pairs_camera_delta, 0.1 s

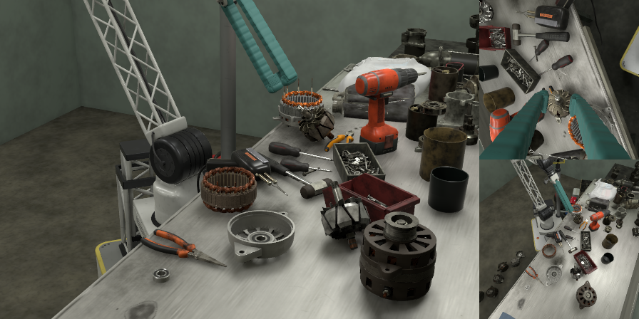R 110 -217 1825, 51 86 8, -45 18 88, 50. Camera 715, 0 -91 -41

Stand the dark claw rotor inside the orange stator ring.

position x=+2 y=+12 z=-5 rotation rx=-8.9 ry=-8.5 rz=-0.5
